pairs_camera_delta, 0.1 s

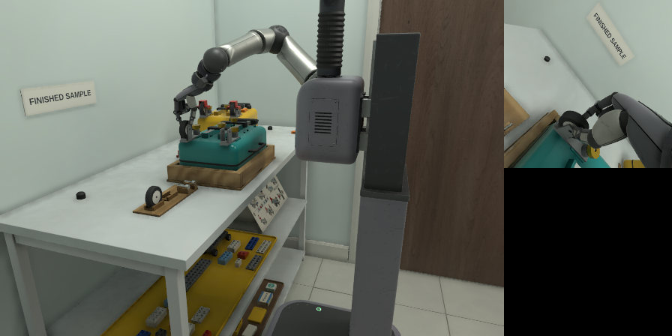R -198 -140 1103, 0 95 32, -95 -10 31, 10, tips 14 24 104, 14 56 105, 5 38 52, -9 37 47. Base. Camera 1153, -1 -95 -31

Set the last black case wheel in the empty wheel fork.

position x=+0 y=+0 z=+0 grip=+7 thumb thumb_x=+0 thumb_y=-5 thumb_z=+0 index index_x=+0 index_y=+4 index_z=+0 middle middle_x=+0 middle_y=+0 middle_z=+6 ring ring_x=+0 ring_y=-1 ring_z=+4
